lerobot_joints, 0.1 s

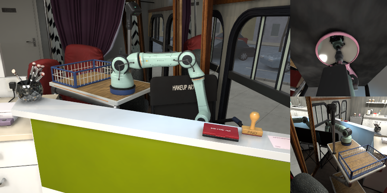R joints -23 77 -5 87 13 15 -59, 793 58 672, 3 -1 -100, 93 -37 3, 0. Camera 1208 -1145 1439, -54 77 -33, 81 58 2
{"j1.pos": -23.3, "j2.pos": 77.4, "j3.pos": -4.6, "j4.pos": 87.1, "j5.pos": 13.2, "j6.pos": 14.7, "j7.pos": -58.9, "grip.pos": 0}

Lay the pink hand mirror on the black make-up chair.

{"j1.pos": -23.3, "j2.pos": 77.5, "j3.pos": -4.6, "j4.pos": 87.1, "j5.pos": 13.2, "j6.pos": 14.5, "j7.pos": -58.9, "grip.pos": 100}
